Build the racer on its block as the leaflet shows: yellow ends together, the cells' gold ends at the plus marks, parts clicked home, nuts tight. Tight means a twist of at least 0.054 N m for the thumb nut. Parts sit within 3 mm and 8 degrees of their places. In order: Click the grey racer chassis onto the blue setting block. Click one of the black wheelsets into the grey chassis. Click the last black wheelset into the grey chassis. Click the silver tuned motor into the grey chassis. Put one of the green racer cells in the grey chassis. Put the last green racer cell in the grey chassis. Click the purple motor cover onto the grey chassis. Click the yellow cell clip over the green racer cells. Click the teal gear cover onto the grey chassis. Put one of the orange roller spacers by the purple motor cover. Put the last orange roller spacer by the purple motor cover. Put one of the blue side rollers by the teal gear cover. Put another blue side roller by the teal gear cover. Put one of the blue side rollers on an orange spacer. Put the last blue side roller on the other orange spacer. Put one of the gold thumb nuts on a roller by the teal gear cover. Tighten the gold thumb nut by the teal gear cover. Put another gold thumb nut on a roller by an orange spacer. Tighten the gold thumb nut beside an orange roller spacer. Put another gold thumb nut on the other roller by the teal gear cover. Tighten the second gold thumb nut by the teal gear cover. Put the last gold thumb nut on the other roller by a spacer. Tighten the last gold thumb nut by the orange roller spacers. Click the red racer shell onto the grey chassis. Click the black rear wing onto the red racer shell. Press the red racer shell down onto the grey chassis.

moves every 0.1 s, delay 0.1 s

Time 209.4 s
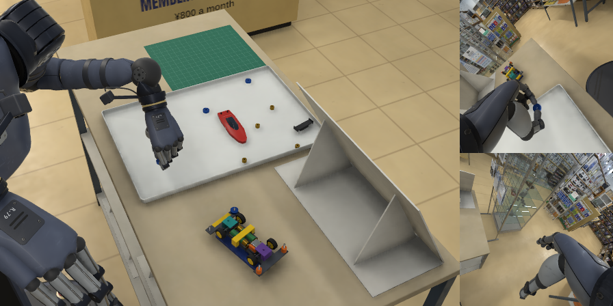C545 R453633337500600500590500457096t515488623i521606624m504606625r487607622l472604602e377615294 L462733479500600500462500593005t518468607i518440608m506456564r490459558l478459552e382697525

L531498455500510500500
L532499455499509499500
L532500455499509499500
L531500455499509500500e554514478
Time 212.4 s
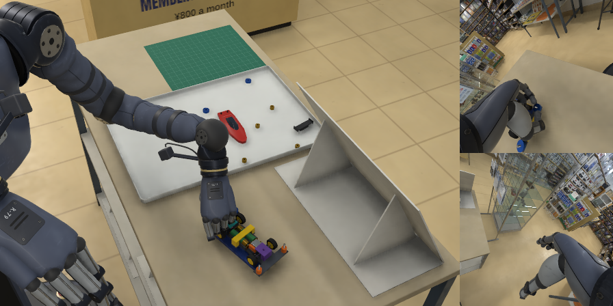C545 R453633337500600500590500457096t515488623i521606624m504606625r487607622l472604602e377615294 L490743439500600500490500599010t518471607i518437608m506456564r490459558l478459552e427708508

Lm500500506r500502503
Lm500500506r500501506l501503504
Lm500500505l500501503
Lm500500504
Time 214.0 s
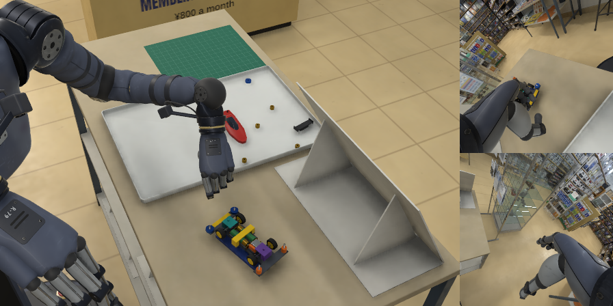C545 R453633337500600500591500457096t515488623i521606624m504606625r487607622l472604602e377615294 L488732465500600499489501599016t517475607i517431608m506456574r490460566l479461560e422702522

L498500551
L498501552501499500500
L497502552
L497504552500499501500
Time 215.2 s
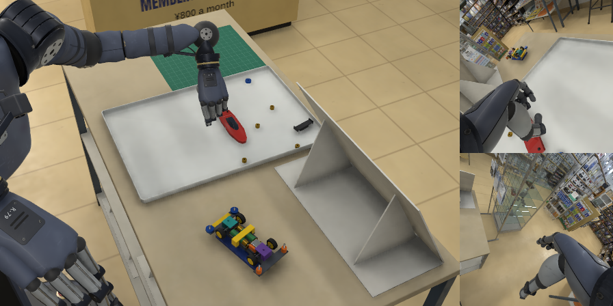C545 R453633337500600500590500457096t515488623i521606624m504606625r487607622l472604602e377615294 L485738535500600500484500599016t517475607i517431608m506456574r490460566l479461560e410686539

L498508545500499500500
L498506535
L498504525
L499502513
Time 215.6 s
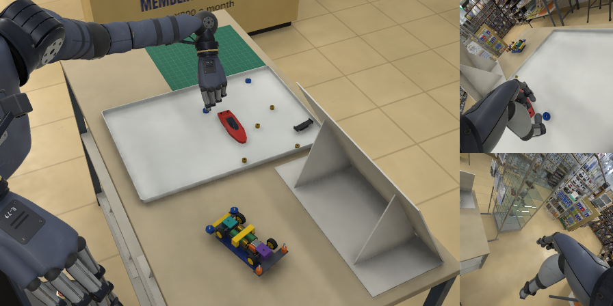C545 R453633337500600500590500457096t515488623i521606624m504606625r487607622l472604602e377615294 L484741549500600499483501599016t517475607i517431608m506456574r490460566l479461560e414683541

hold
hold
hold
L500508500
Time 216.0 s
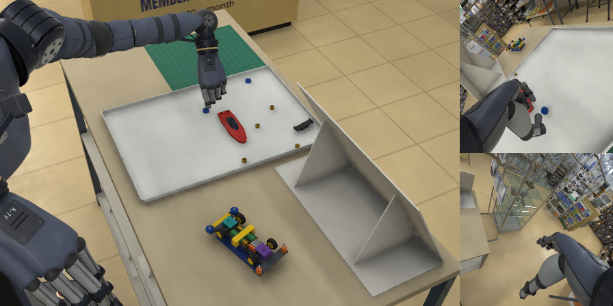C545 R453633337500600500590500457096t515488623i521606624m504606625r487607622l472604602e377615294 L484741551500600500483500599016t517475607i517431608m506456574r490460566l479461560e416682541

L500515500
L500516500
L500514500501500500500
L500513499
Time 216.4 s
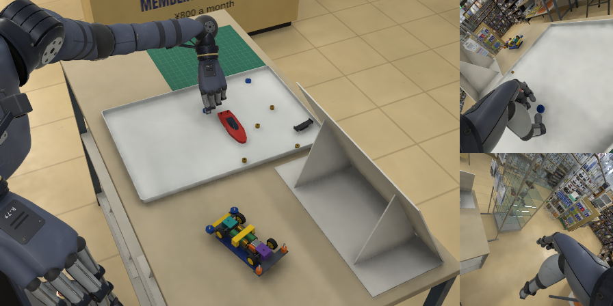C545 R453633337500600500590500457096t515488623i521606624m504606625r487607622l472604602e377615294 L484747551500600500483500599016t517475607i517431608m506456574r490460566l479461560e417684540

L500512500
L500507500
hold
hold
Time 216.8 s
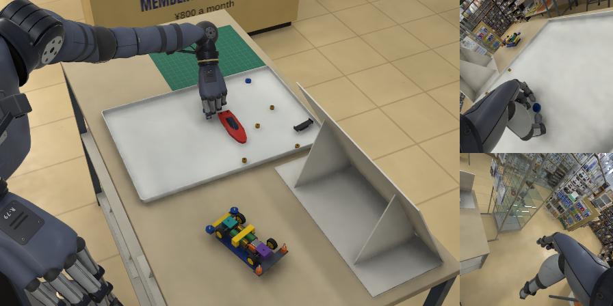C545 R453633337500600500590500457096t515488623i521606624m504606625r487607622l472604602e377615294 L484750551500600500483500599016t517475607i517432607m506456574r490460566l479461560e418685539

Lt501496500i500504501
Lt501495500
Li500505501
Lt500497500i500505500
Li501505500
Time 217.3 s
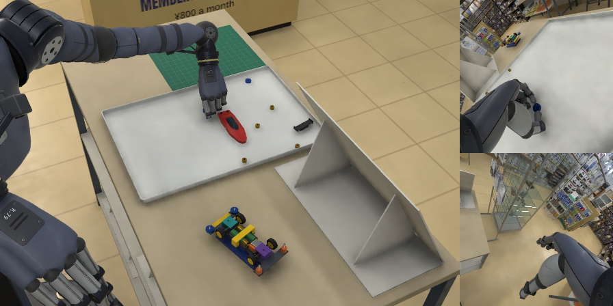C545 R453633336500600500590500457096t515488623i521606624m504606625r487607622l472604602e377615294 L484750551500600500483500599008t518470607i518437608m506456574r490460566l479461560e418685539

Lt500498500i501505501
Lt500502499i500500501
Lt500499499i500501499m500500499r500499499l500500499
Lt500498498i500502498m500500497r500500497l500500497
Lt500496499i500503499l501500497
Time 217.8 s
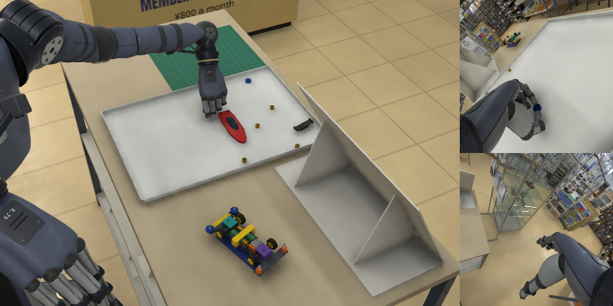C545 R453633337500600500590500457096t515488623i521606624m504606625r487607622l472604602e377615294 L484750551500600500483500599007t517470606i518439607m506456574r490460565l479461559e418685539

Li500503499m500500497r500500497
Lm500500497r500500497l501499498
Li501504499m500500497l500500498
Lm500500497r500500497l500500498
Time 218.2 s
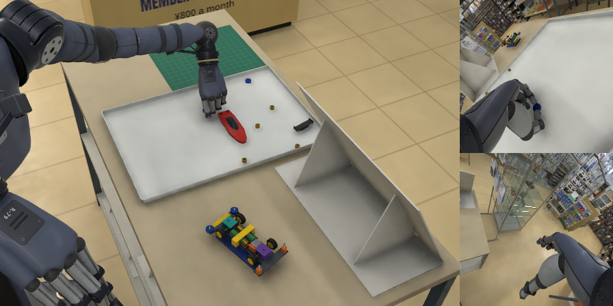C545 R453633337500600500590500457096t515488623i521606624m504606625r487607622l472604602e377615294 L484750551500600500483500599005t518468606i518439607m507456570r491460561l479460556e418685539

L500496500m500500497l500500498
L499491500
L500482498t500498499m500500497r499499498l500499499
L502476493
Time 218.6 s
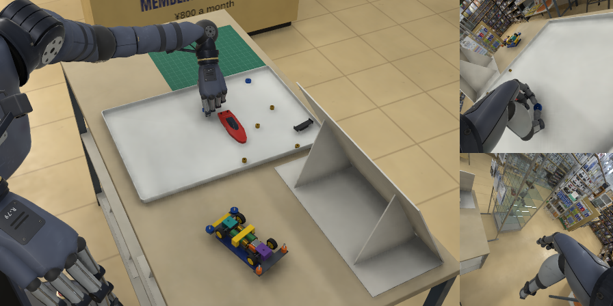C545 R453633337500600500590500457096t515488623i521606624m504606625r487607622l472604602e377615294 L484748551500600500483500599005t518468606i519440608m507456566r491460559l479460554e416684540

L509478477
L515484461m500499500r500498499l500499499
L518488452499501500500
L518491450
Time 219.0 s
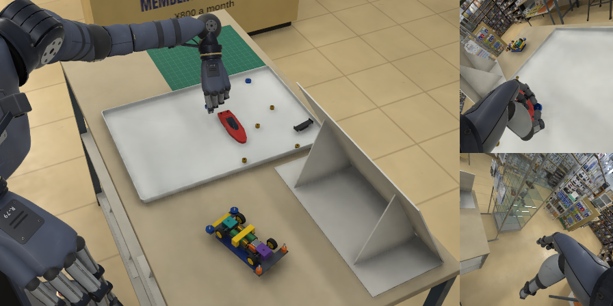C545 R453633337500600500590500457096t515488623i521606624m504606625r487607622l472604602e377615294 L488739539500600501483499599005t518468606i519440608m507456565r490458558l478459553e415686539

L519492449
L518492449500501500500
L518492449
L519493449
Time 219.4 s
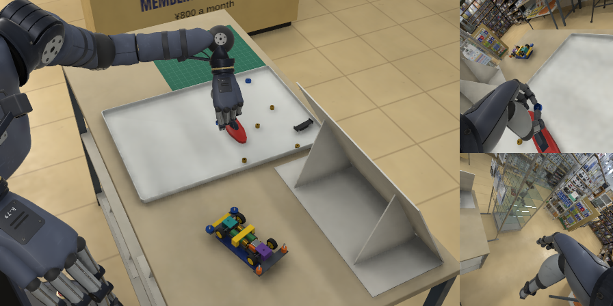C545 R453633337500600500590500457096t515488623i521606624m504606625r487607622l472604602e377615294 L496736517500600501485499599005t518468606i519440608m507455565r490458557l478459552e420689535

L519494449
L519495450499501500500
L518497449
L519497449499501499500
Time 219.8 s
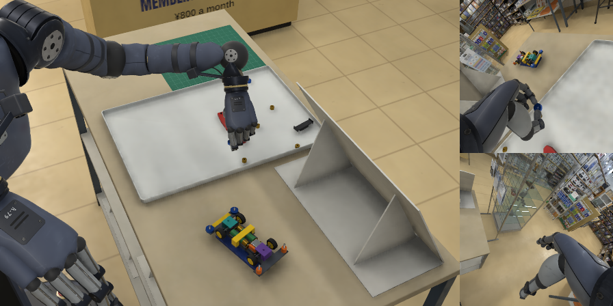C545 R453633337500600500590500457096t515488623i521606624m504606625r487607622l472604602e377615294 L505733495499600501486499599005t518468606i519440608m507455565r490458557l478459552e430692529

L519498449
L519498450500501499500
L518499449
L519499449
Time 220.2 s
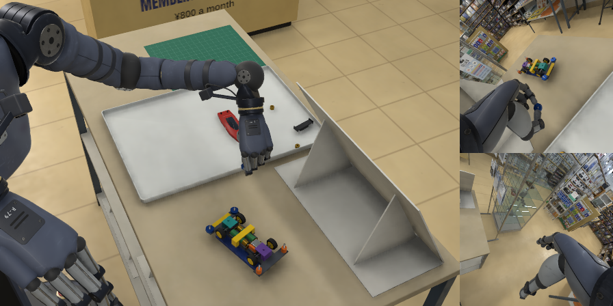C545 R453633337500600500590500457096t515488623i521606624m504606625r487607622l472604602e377615294 L513733473500600501487499599005t518468607i519440608m507455565r490458557l478459552e441695519

L519500449499501500500
L519501449
L518501449
L518501450
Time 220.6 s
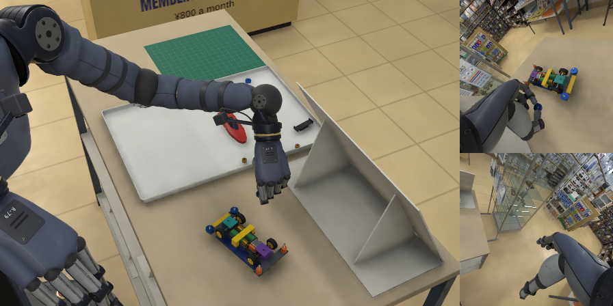C545 R453633337500600500590500457096t515488623i521606624m504606625r487607622l472604602e377615294 L521733451499600500488500599005t518468607i519440608m507455565r490458557l478459552e452697504

L518501451500501499500
L517501454
L513501463
L509501474
